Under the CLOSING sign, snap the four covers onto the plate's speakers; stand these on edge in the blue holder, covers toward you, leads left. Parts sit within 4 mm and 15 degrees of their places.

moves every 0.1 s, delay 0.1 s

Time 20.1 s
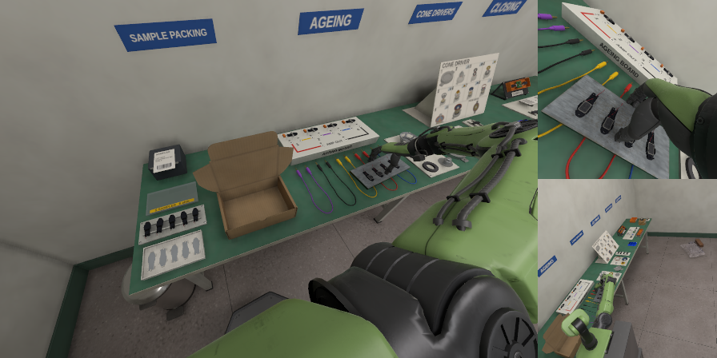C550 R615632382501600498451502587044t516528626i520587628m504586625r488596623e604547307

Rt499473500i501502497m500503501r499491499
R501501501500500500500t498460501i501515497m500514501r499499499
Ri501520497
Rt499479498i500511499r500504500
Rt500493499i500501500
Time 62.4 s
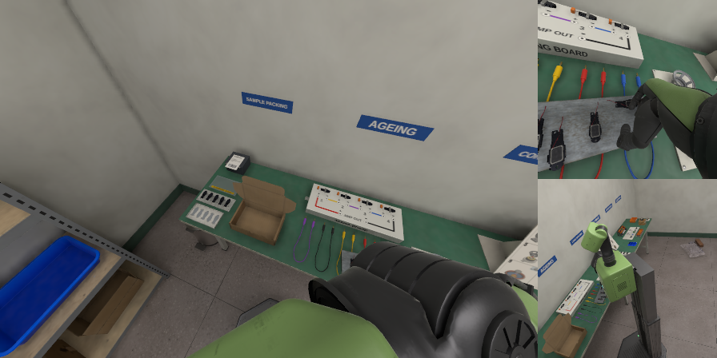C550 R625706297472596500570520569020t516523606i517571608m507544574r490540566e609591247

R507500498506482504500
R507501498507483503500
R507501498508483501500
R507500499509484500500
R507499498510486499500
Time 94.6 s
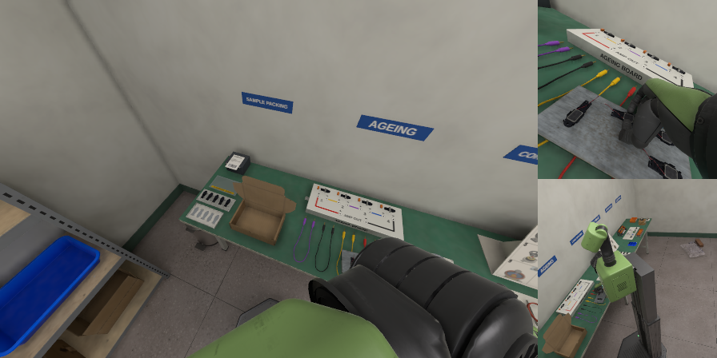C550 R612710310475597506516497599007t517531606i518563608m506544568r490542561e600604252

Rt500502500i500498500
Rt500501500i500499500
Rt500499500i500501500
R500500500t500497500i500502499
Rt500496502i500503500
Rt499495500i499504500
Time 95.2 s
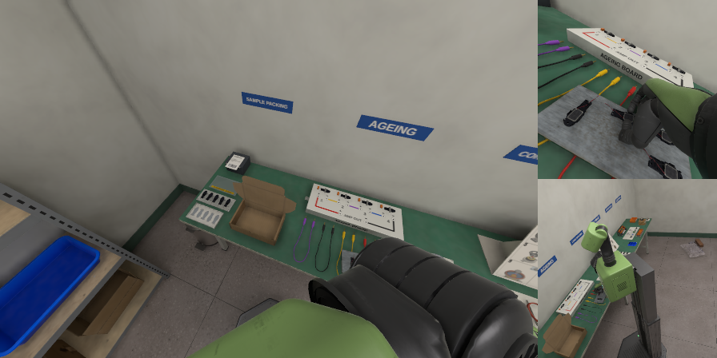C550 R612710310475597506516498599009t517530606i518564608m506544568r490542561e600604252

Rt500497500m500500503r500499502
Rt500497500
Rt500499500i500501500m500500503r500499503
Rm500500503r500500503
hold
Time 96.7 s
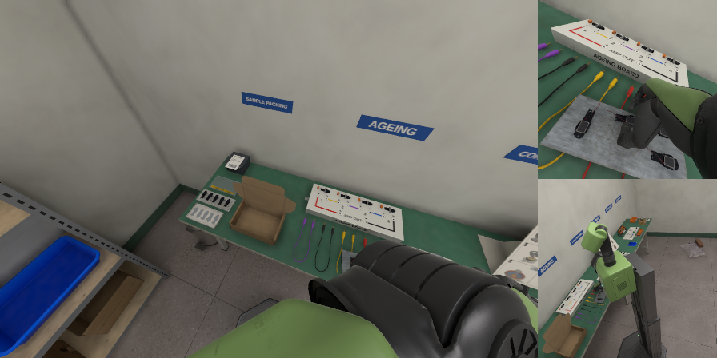C550 R609704309472596498533512594016t517525606i517569608m506544574r490540566e607594250

R492500497495517497500
R492499497496517497500
R492499497497518497500
R492500497497518497500
R492500497498517497500
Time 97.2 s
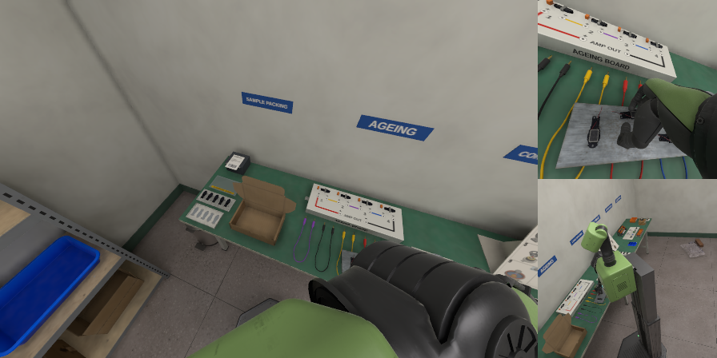C550 R605704308476597498562517577016t517525606i517569608m506544574r490540566e608593248

R492500496499517497500
R492500496499517497500
R491500497499517497500
R491500498499517497500
R492501497499517497500
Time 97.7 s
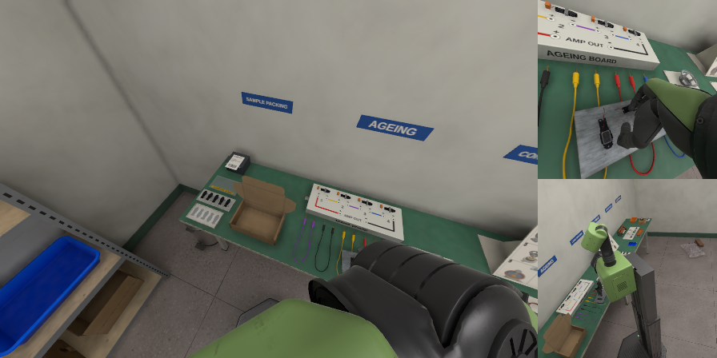C550 R601704306481598502584515552016t517525606i517569608m506544574r490540566e604598246

R492500497500516497500
R492500497500516497500
R492500498500516497500
R491501497499516497500
R491501498499516497500
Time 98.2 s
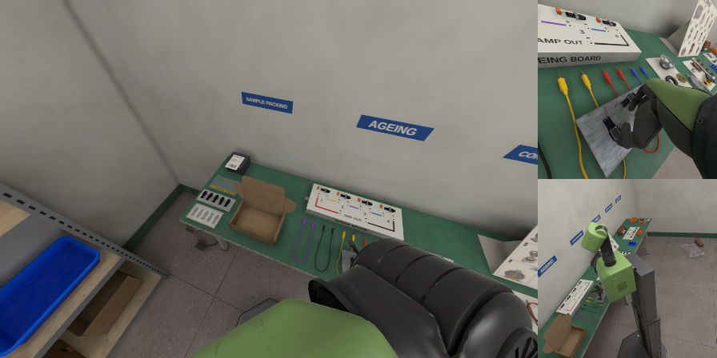C550 R597705305488599507597510523016t517525606i517569608m506544574r490540566e599604245

R492500498500516497500
R492500497500516497500
R492500497499516496500
R492501498499516496500
R492500498499516496500
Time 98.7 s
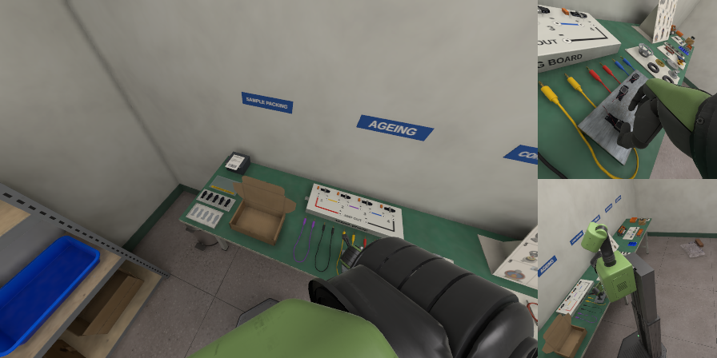C550 R593705304496600508600504493016t517525606i517569608m506544574r490540566e591612246

R492500498499515496500
R493500498500512497500
R495501499500509498500
R497500500500505498500
R499500499500503499500
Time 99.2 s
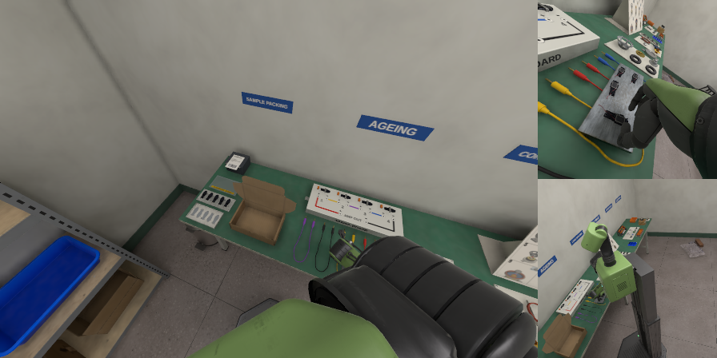C550 R590705303504600508595498469016t517525606i517569608m506544574r490540566e585618249

hold
hold
hold
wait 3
R501505504497498500500
R503510507495496501500
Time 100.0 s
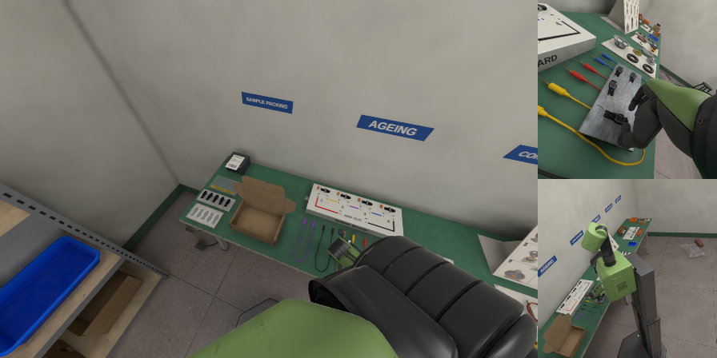C550 R590705302505600507594498466016t517525606i517569608m506544574r490540566e584618249

R502512506496497501500
R501511503498499501500
R500507500
R500502500
hold
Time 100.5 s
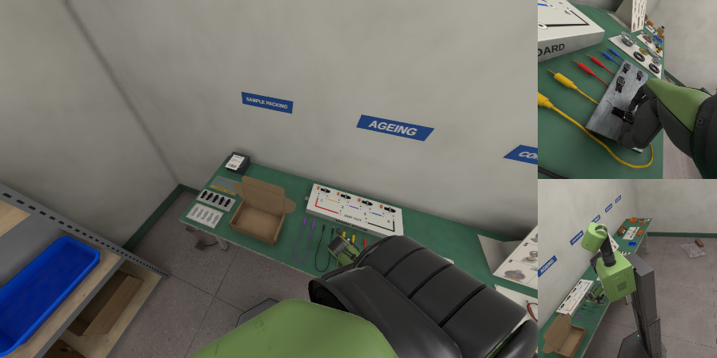C550 R590710304503600502595497470016t517526606i517569608m506544574r490540566e581621253

hold
Rt501508501i501492501
Rt500503501i500499500
Rt500502500i500498499m500500498r500501498
Rt500500499i500499499m500500497r500500497
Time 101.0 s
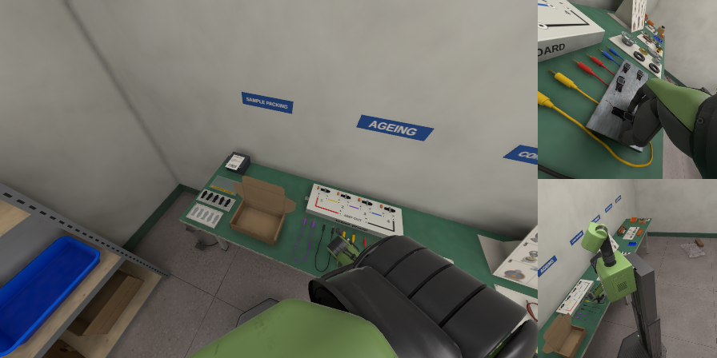C550 R590710305503600502595497470009t517530606i518564608m506544574r490540566e581621253

Rm500500497r500500497
Rm500500497r500500497
Rt501501501i500499500
Rm500500498r500501498
Rt500502500i500499500
Ri500498500
hold
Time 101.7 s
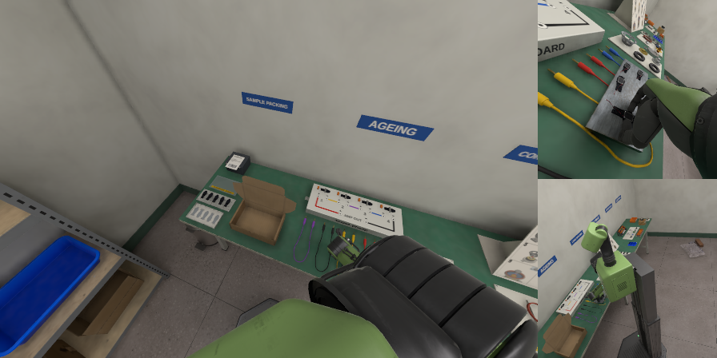C550 R590710305503600502595497470009t517531606i518564607m506544568r490541561e581621253

hold
R503500495503504499500
R506500491506509498500
R508500489507511497500
R509501489505510497500t501502499
R509503492503507498500t501504499i500499500
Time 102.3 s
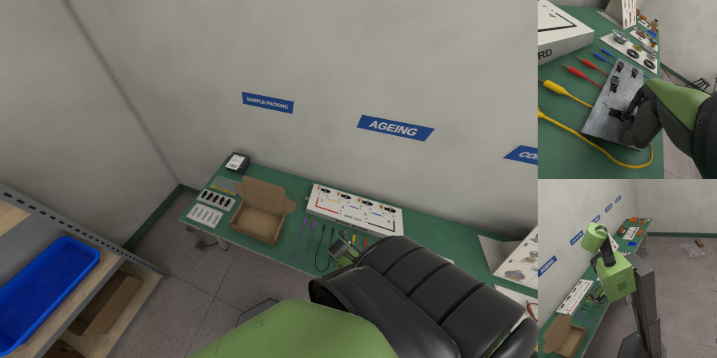C550 R592710302506599509592498461009t517529607i518562607m506544568r490541561e583620251

hold
R503498498500501499500
R502495499i500499499
R502494499500498499500
R501496500500496501500
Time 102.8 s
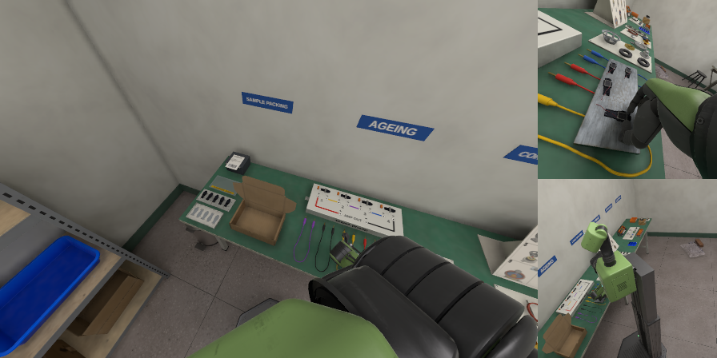C550 R594709300509599512589497455007t517531606i518562607m506544568r490541561e583619249

R500496501500495502500i500499500
R499497500501495502500t500501500i500498501m500500506r500499506
R499497500501494502500i500500501r500499505
R500497500500494502500t500501500i500499500m500500502r500500501
R501498500500494502500t500499500m500500501r500500501
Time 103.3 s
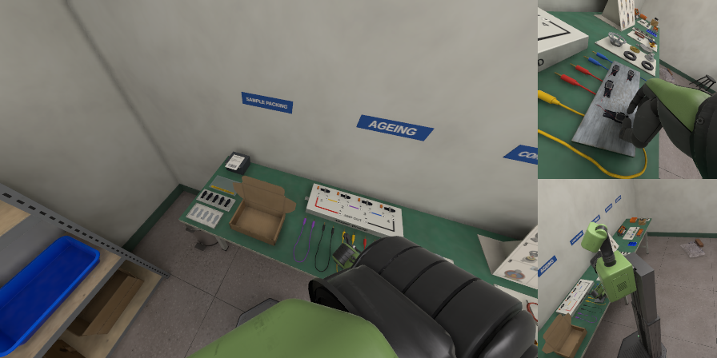C550 R594707300505599513593500464003t518534606i518560607m506544573r490540565e586616247

R501498500501494502500t500501499i500498499m500500499r500500499
Rt500500501i500500501m500500501r500500501
Rt500501500i500499500
Rt500501500i500499500m500500499r500500499
R500499501499500499500t500500499i500500499m500500499r500500499
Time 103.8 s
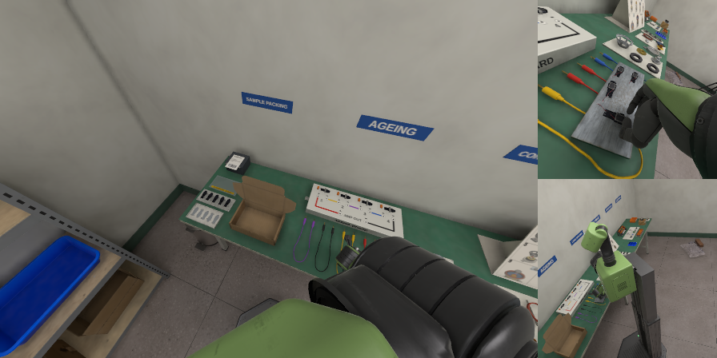C550 R594706300502599514596503471003t518534606i518560608m507544573r490540565e589614245

R501498503497500498500t500495501i500504500m500500501r500500501
R501497504497500498500t499492501i499508500
R500497503497500498500t500492502i499508500
R500498502t500495500i499505500
R500499501498500499500
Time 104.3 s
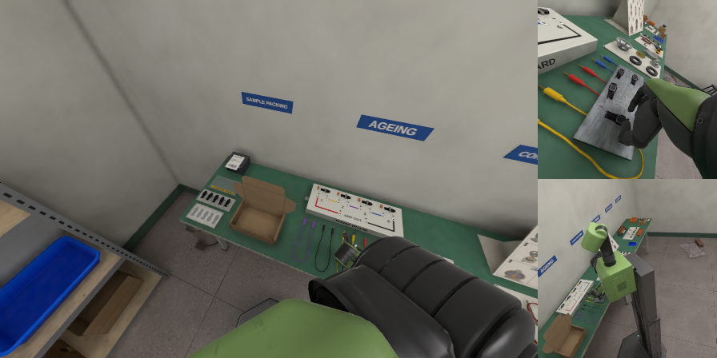C550 R594705301504599510596499471012t517528607i518566607m507544574r490540566e588615247

hold
hold
R500500500
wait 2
R501506502500503499500
R502511504500506499500
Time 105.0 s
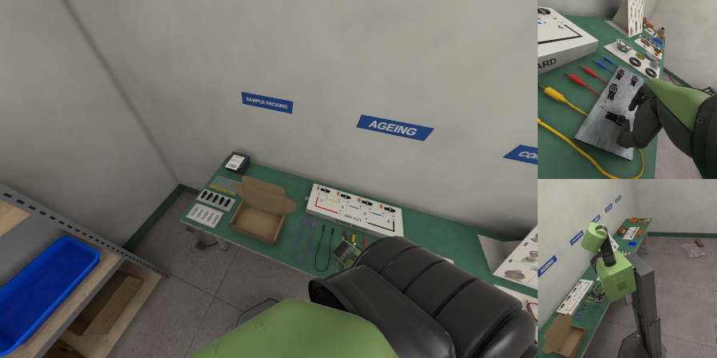C550 R594705302505599508596497471016t518525606i517568607m507544574r490540566e587616248

R501513504500505500500
R500511502
R500507500500501501500
hold
Rt499499501
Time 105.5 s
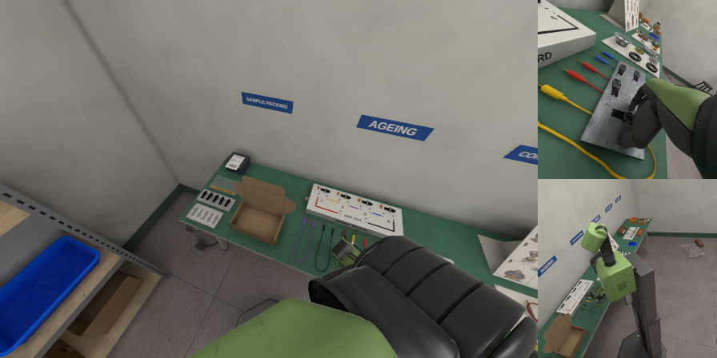C550 R595710303506600508594497465015t518526605i517568607m507544574r490540566e583619251

hold
Rt499498502
Rt499498503i500501501
Rt500505502i501494501
Ri500499500
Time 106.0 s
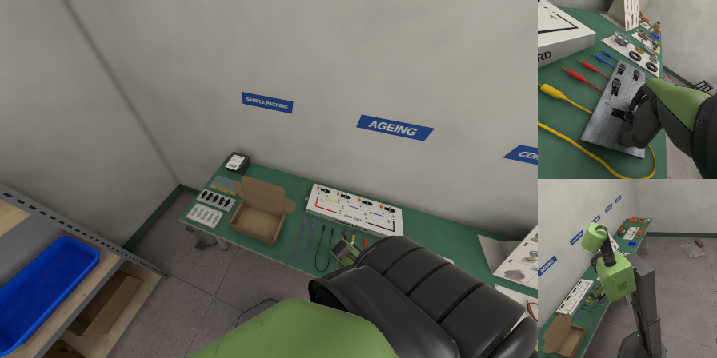C550 R594710303506599508594498465014t518527605i517568607m507544574r490540566e583619251

Rt500501500i500498499m500500498r500500498
Rt500501500i500499499m500500497r500500497
Rm500500497r500500497
Rt500500501m500500497r500500497
Rt500501501i500499500r500501498
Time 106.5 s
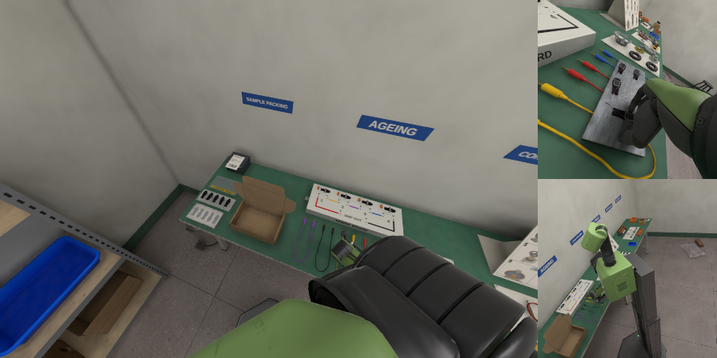C550 R594710303505600508594498465009t518530605i518565607m507544571r490540563e583619251

Rm500500498
Ri500498500
hold
hold
R502497500500500499500t500501501
R502494500500499499500
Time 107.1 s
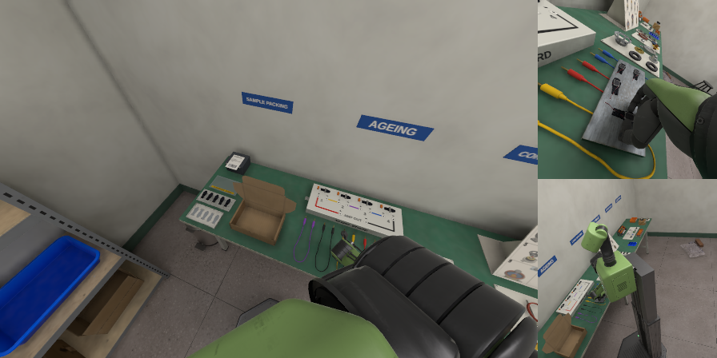C550 R594710303506600508594498465008t518531605i518564607m507544568r490541561e583619251

R502493500500497500500t500502500i500498500
R501494500501496501500
R500495500501495501500
R500496500501494502500i500498499
R500497499501493502500
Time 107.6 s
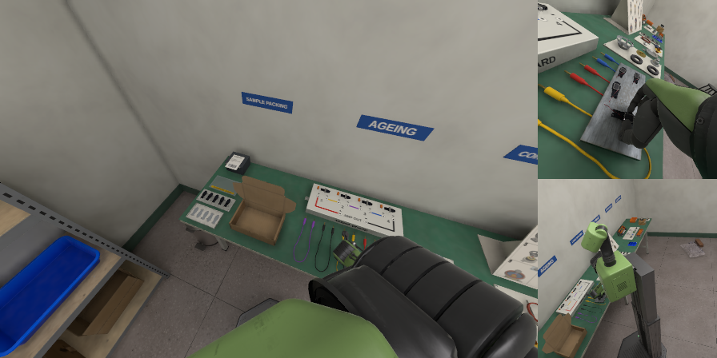C550 R595708303505599509595498470008t518531606i518563607m507544568r490541561e586617250

R500497500501494502500t500502499
R501497499501494502500
R502498499501493502500
R502499499500493502500
R501499500501494502500
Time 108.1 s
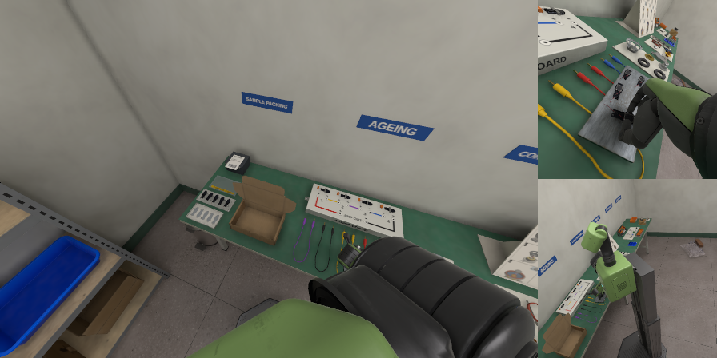C550 R595706303500599511598503482007t517531606i518563607m507544568r490541561e590613246

R501499500501494502500
R501500499500493502500
R502500499500492502500
R503500499501491503500
R504500499502489504500
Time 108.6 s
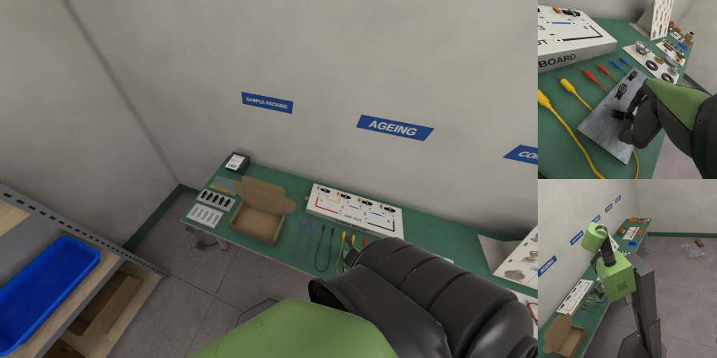C550 R596706302494599511600506495007t517531606i518563607m507544568r490541561e593610245

R505500497501486504500
R506499497501485504500
R506499498501485505500
R506500498501484505500
R506500498501484505500
